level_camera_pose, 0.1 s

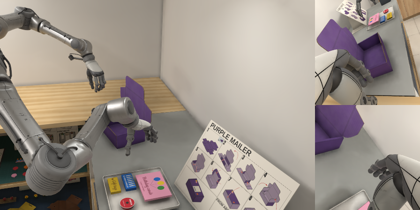R -54 668 1038, -1 100 1, 64 0 77, 104, tips 8 -17 129, 25 118 131, 6 118 132, -11 119 128. L -321 641 1559, 0 100 0, -71 0 70, 28, tips 15 -28 134, 25 -73 136, 6 -72 135, -11 -73 132. Base. Camera 817, 1 43 91, 100 -3 0
R487667510499600501564500577104t500500500i500500500m500500500r500500500 L420660640500600500429500570028t500500500i500500500m500500500r500500500 B500500500

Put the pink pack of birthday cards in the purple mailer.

R490668504500600500576500565104t499502501i500497501m500498501r500499500 Lm500499500
